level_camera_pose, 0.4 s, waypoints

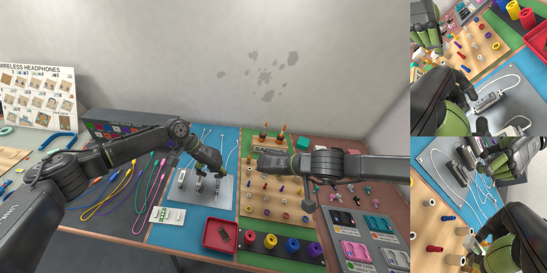R 210 495 370, 15 87 48, -95 -1 32, 6, tips 15 32 125, 15 60 126, 6 45 63, -10 43 56, -22 42 51. L 19 525 368, 3 100 0, -98 3 19, 14, tips 17 -26 106, 17 -68 107, 7 -43 74, -10 -40 66, -21 -39 59. Base. Camera 584, 0 67 74, 100 0 0
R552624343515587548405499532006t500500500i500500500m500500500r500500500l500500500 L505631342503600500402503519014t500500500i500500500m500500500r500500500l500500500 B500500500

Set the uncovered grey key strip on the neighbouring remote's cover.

R553624343515587548405499532000t501511497i501490497l501499501 L513637341504600500402504518015r500499499l500499499
